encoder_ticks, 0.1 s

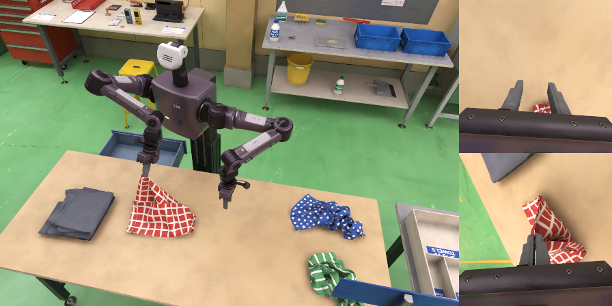R joints 124 5 -110 124 -70 -7 116, 399 14 1063, 47 1 -88, -88 -3 -47, 2. L joints 93 110 -101 136 -80 -12 36, 278 408 977, 11 5 -99, 97 19 12, 40. Torso joints 794. Base. Camera 1018 860 2217, -60 -36 -72, -53 85 1
3455,2101,797,3459,1248,1972,3365,2,3112,3303,896,3593,1135,1912,2454,40,794,0,0,2048

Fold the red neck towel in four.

3535,2073,817,3459,1242,1997,3396,0,3084,3344,920,3611,1151,1909,2427,40,794,0,0,2048
